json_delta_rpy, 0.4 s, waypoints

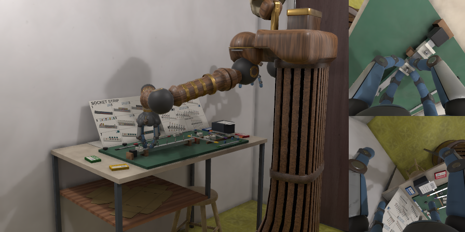R 450 -677 318, 0 0 -100, 0 100 0, 195, tips 0 -110 179, 109 0 179, 0 109 179, -109 0 179. L 581 323 70, 0 0 -100, 27 96 0, 23, tips 0 22 178, 23 1 178, 0 -21 177, -23 0 178. Base. Camera -612 1918 573, 53 -83 -17, -84 -54 0

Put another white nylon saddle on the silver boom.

{"right": {"position": {"x": 0.0, "y": 0.2, "z": 0.2}, "rotation": {"roll": -0.1, "pitch": -0.1, "yaw": 0.0}}, "left": {"position": {"x": -0.3, "y": -0.5, "z": -1.0}, "rotation": {"roll": 0.0, "pitch": -0.1, "yaw": 0.0}, "grip": 0.14, "thumb": {"thumb_x": 0.0, "thumb_y": 2.5, "thumb_z": 0.2}, "index": {"index_x": 2.5, "index_y": -0.2, "index_z": 0.4}, "middle": {"middle_x": 0.0, "middle_y": -2.5, "middle_z": 0.3}, "ring": {"ring_x": -2.5, "ring_y": -0.1, "ring_z": 0.4}}, "base": {"forward": 0.0, "left": -0.1, "turn_left": 0.0}}
